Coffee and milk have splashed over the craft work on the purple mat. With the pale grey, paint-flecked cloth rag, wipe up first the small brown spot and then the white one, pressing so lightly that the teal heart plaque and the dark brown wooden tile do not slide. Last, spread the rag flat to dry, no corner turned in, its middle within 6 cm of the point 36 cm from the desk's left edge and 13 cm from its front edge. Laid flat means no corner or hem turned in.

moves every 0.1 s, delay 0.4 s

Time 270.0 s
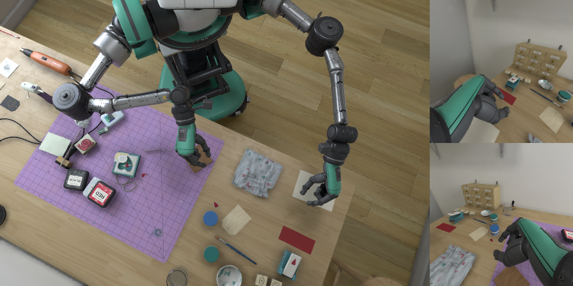C574 R497725303552579467462486408010t515529624i515564626m506544574r490540566l479539559e397702343 L577724272443573463454509588010t515471624i515436626m506456575r490460566l479461559e591698396

R539527498504492497500t500504500i501494500e525510489 L468527515504508500500t500496500i501506500
R543531498505491497500t500504500i501494500 L464529516504509500500t500496500i501506500
R543530497504491496500t500505500i501494500 L463530517504508500500t500496500i501505499
R542530498504491497500t500505500 L462530518504508499500t500496500i500504499
R539528498504492497500t500505500i500497499 L463528517504508499500t500495500
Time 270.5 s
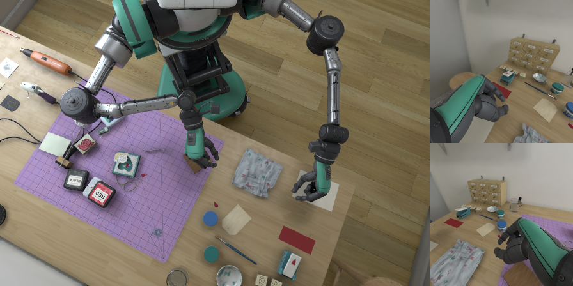C574 R509733303556579475469491405000t515536624i516556626m506544574r490540566l479539559e404706339 L567732276440574470461506592000t515465624i516444626m506456575r490460566l479461559e593699398

R531527499503494498500t500505498i500494498e522511496 L470525512503506500500t500495500e498505498
R523525499502497498500t500505498i500496499m500500498r500500498l500500499e517509497 L478524507502504500500t500492497i501508497m500500499r500500499
R515522498t500504499i500498500 L485522504t501490496i502512496m500500497r500500497l501500497
R510521499t501507499i501496499 L489520503t500496498i501506498
R506516500t501507498m500500498r500501498l500501498 L494515502m500500497r500500497
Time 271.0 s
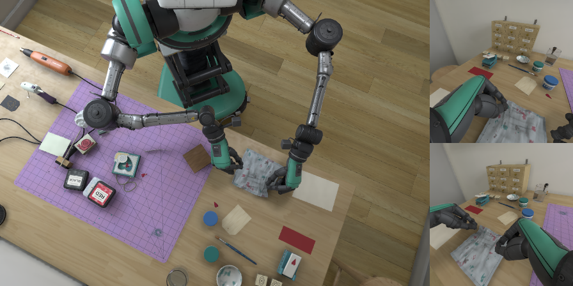C574 R529748302563577489483500401000t515539625i517551625m506544574r490540566l479539559e418713335 L549748285438577483474500596000t515460625i516448626m506456575r490460566l479461559e593703398

R503512500t501505498i501496499m500500498 L497511500i501504499m500500497r500500497l500500498
R500509500 L499509500t500496499i500499500m500500498r500499499l500500499
R500509500t500505498m500500498r500500499l501500499 L500508500i500499500m500501500r500499501l500500501
Ri501493497r500500499l501500499 Lt501493498i501504498m500500501
R500502500t502516494i503482492r500500499 Lt501482494i503515494m500500501r499500500l500500501
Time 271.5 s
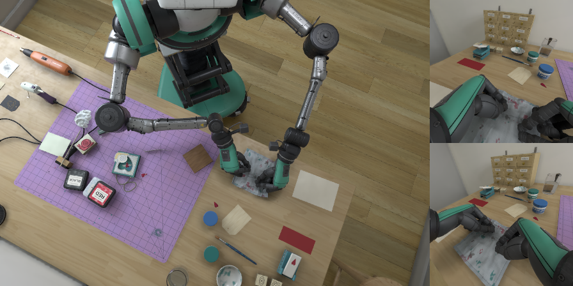C574 R534757302564576490484501401000t515540625i517551626m506544571r490541563l478540557e422718335 L544757286438577485475499597000t515462625i517451625m506456571r490460562l479461556e592707397

Rt503527488i505472486m500500498r500501498l500501498 Lt502472488i505525487m500500498r499500498l500499498
Rt504532484i507469482m500500497r500500497 Lt503466484i506530483m500500497r500500497
Rr500500497l500500498 Lt503466484m500500497l501499498
Rt504532484m500500497r500501497l500501498 Li506529483m500500497r500499497l500499498
Rm500500497l500501498 Lt503466484m500500497l500499498
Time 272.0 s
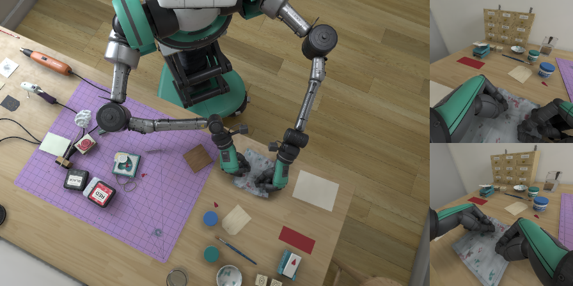C574 R534759302564576490484500401000t515540624i517549625m506544569r490541561l479540555e422719336 L545758286438577484475500597000t516461625i517452625m506456570r490459562l479460556e591708397

Ri506470482r499501498l500501498 Li506530482m500500497r500499497l500500498
Rm500501498r499501498 Lm500499497l500499498
Rl500500499 Lt503466483r500499498
hold
Ll500500499
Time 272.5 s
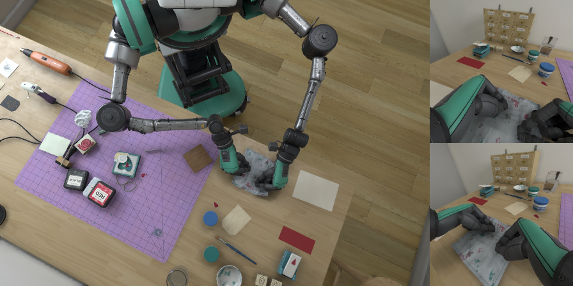C574 R534759302564576490483500401000t515540624i517548625m506544564r490542557l478542552e422719336 L544758286438577484475500597000t516460625i517452625m506456565r490458558l478459553e591708397

hold
hold
L500502499
R500503500 L501500499
L507499495
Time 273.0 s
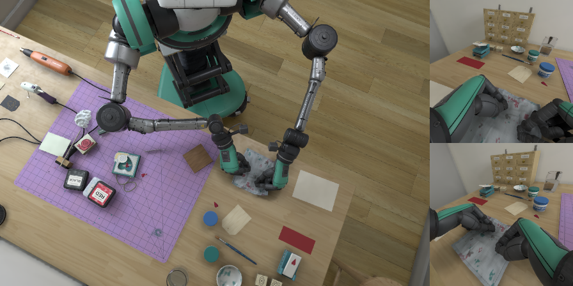C574 R534759302564576490483500401000t515540624i518548625m506545563r490543556l478542551e422719336 L544758286438577484475500597000t516460625i517452625m506455563r490457556l478458551e591708397

L514500491
L518501488
L520501487
L521501486
L521500486t504469486i505527485r500499499
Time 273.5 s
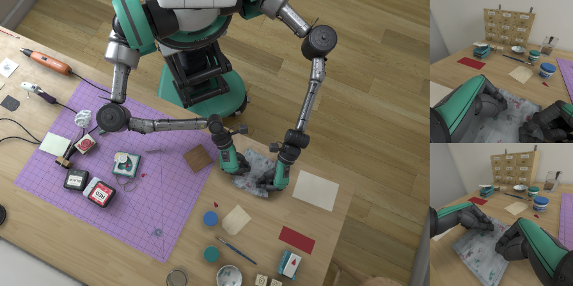C574 R534759302564576490484500401000t515540624i518548625m506545563r490543556l478542551e422719336 L547758284438577485475499597000t514460625i517452625m506455563r490457556l478458551e590709396

L521497489t505467485i506528484
L521491492t504471488i505524487
L521478498t503479492i503518492m500499499
L520467504t504478491i504519491e511482506
L524461511t504475489i505523488
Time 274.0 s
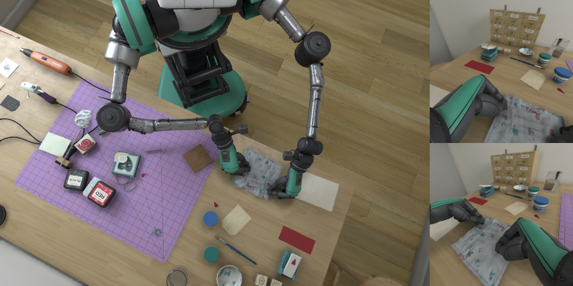C574 R534759302564576490484500401000t515540624i517548625m506545563r490543556l478542551e422719336 L557757278438577485476499597000t514460625i517452625m506455563r490457556l478458551e585712393

L527459516t504471487i505526486
L528460519t501495499i500501500m500501503r500501502l501501502
L526463519t502488496i501508497m500502505r500502504l501501503
L520473514t503484494i502513495m500501502r500501502l501501502
L512483509i503514495m500500497r499499498l500499498
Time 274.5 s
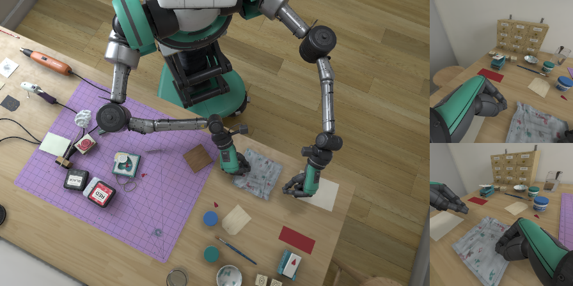C574 R534759302564576490484500401000t515540624i518548625m506545563r490543556l478542551e422719336 L569741281438577484475500597000t514459625i517451625m506454562r490457556l478458551e591705397

L505492504t502491496i502507497m500500497r499499497l500499498
L502497501t501498499i500499500m500499499r500499499
Lt500500499i498497500m500500505r500501504l501502503
Lm500501507r500502506l501502505
Lm500501507r500502506l501502506
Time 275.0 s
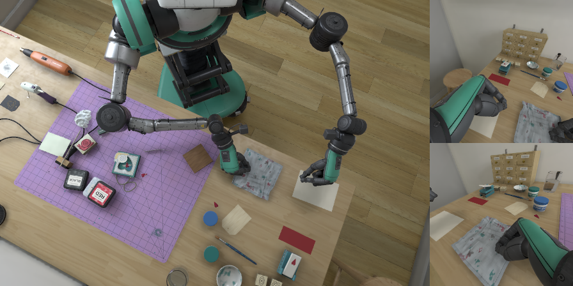C574 R534759302564576490484500401000t515540624i518548625m506545563r490543556l478542551e422719336 L578729288438577484475500597000t514459625i519450625m506456563r490457556l478458551e597700403

Lt501496499i500499500m500500505r500501505
Lt501495499m500500503
Lr500500501l500500501
Lt501496499
Li500498500l500500501
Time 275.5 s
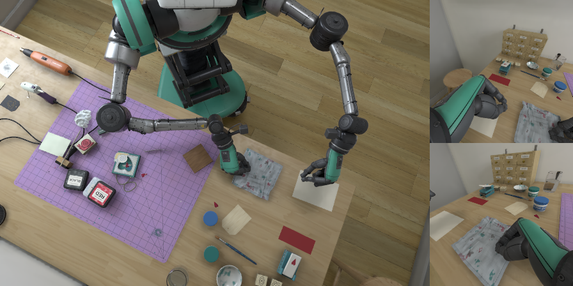C574 R534759302564576490484500401000t515540624i518548625m506545563r490543556l478542551e422719336 L578729288438577485475500597000t514461625i518450625m506456571r490459563l479461557e597700403

Lt501497499m500500501r500500501
hold
hold
Lt501496499
hold
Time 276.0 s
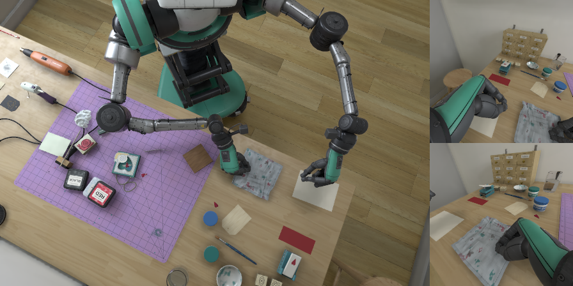C574 R534759302564576490484500401000t515540624i518548625m506545563r490543556l478542551e422719336 L578729288438577485475500597000t514461625i518450625m506457573r490459565l479461558e597700403

hold
R500496500t503524489i504478488m500500501r500500501l500500501 L500498501t501501499i500494501
R500487500t501502498i500501499m500499505r501497503l501499504e500491498 L501496503t500513501i498482503
R499476500t501480501i498525501m500499508r500498506l501498506 L503491507t500524500i498473502m500500501r500500501l500500501
R498470500t501474501i498529501m500501507l501498507 L505486512t500523500i498473500
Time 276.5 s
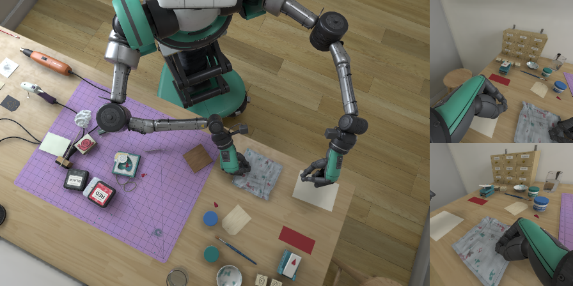C574 R534759302564576490484500401000t515540624i517548625m506545563r490543556l478542551e422719336 L578729288438577485475500597000t514461625i518450625m506457573r490459565l479461559e597700403

R493465500i498524500m500501504r500500503 L506483516
R488459499t500488499i499512499m500500502r500500502e488481498 L506481518i499492498e511490517
R482453499m500498503r500500502e483478499 L506480518
R478450499r500500502e480477501 L506480518t501500500
R476448499r500500502e479478503 L505482516
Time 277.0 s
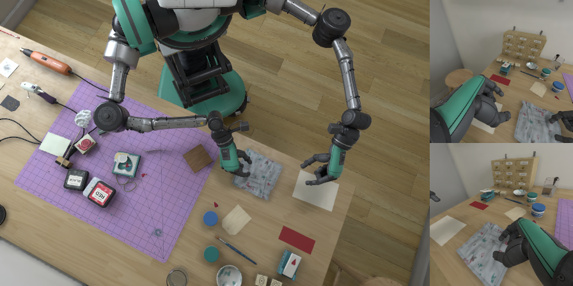C574 R533748302564576490484500401027t515518625i515575626m506545571r490541562l479539559e421714335 L579724292438577484475500597031t514485625i516422627m506457574r490459566l478461560e600698407

R475448499r500500502e480478505 L505484514500500500500i500501500
R476450499e482480505 L504487511
R478454499e485482505 L503490509t500499500
R483465499 L502494506
R489475499 L502494503
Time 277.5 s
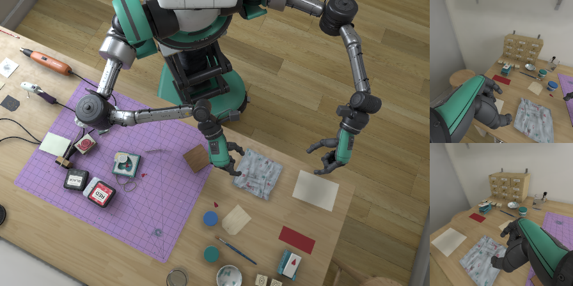C574 R522723301564576489483500401032t515514624i515580625m506543574r490540565l479539560e411702336 L582715300438577484475500597034t515487624i515419626m506457574r490459566l478461560e604694415

R494488500 L501498502
hold
hold
hold
hold
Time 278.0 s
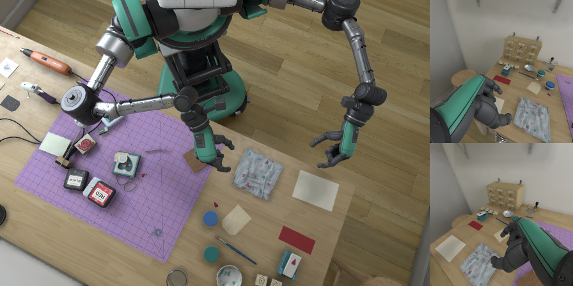C574 R514707300563577489483500401032t515514624i515580625m506543574r490540566l479539560e406696337 L583711303438577484475500597033t515486624i515420626m506457574r490459566l478461560e605693417

hold
hold
hold
hold
R500499500
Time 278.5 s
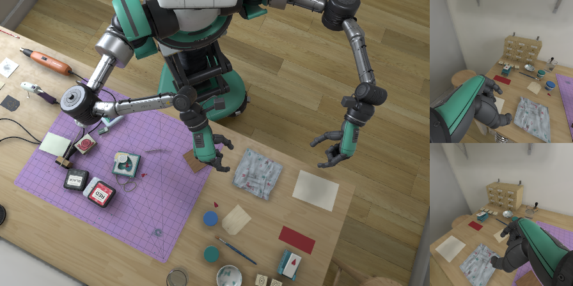C574 R514707300563577489483500401032t515514624i515580625m506543574r490540566l479539560e406696337 L584711303438577484475500597033t515486624i515420626m506457574r490459566l478461560e605693417

hold
hold
hold
hold
hold
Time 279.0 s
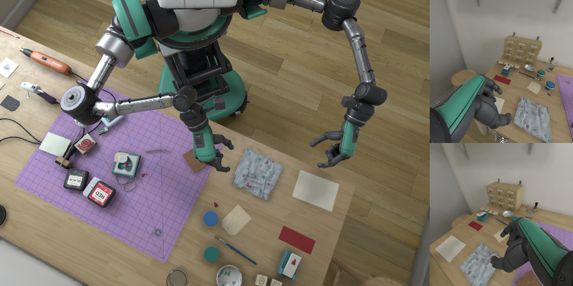C574 R514707300563577490483500401032t515514624i515580625m506543574r490540566l479539560e406696337 L584712303438577484475500597033t515486624i515420626m506457574r490459566l478461560e605693417

hold
hold
hold
hold
hold
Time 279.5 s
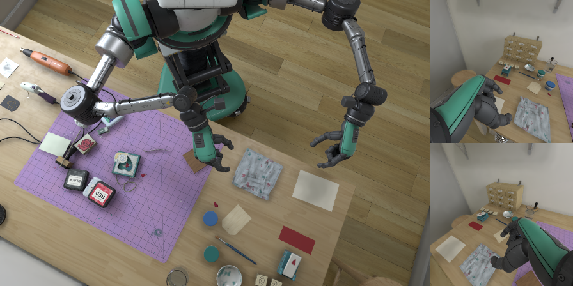C574 R515707300563577490483500401032t515514624i515580625m506543574r490540566l479539560e407696337 L583712303438577484475500597033t515486624i515420626m506457574r490459566l478461560e605693417

done
